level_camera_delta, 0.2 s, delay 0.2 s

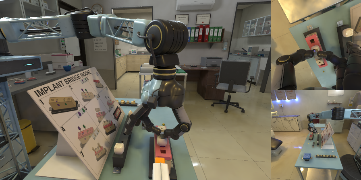R 77 258 380, 1 100 0, -87 1 50, 8, tips 0 -18 157, 30 102 172, 0 14 160, -30 103 172. Camera 1224, 0 29 96, 100 1 0

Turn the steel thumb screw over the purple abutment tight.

R501500501500499500503t500499500i500500500m500501500r500500500
